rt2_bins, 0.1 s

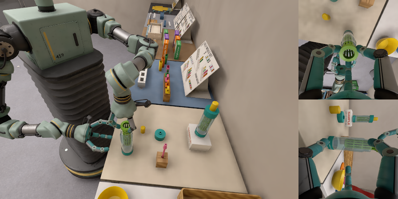R 456 -80 885, 77 62 -17, 43 -30 85, 107, tips 0 -62 146, 53 31 147, -53 31 147. L 527 -35 995, 3 1 -100, 98 -19 2, 41, tips 0 30 146, 24 -14 146, -24 -13 145. Base. Camera 825 -288 1511, -43 59 -68, 76 64 7

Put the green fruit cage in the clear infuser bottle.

0 128 128 128 128 128 128 62 128 128 128 128 128 128 128 128 128 128 128 126 128 128 128 208 128 128 128 128 128 128 128 128 128 128 128 128
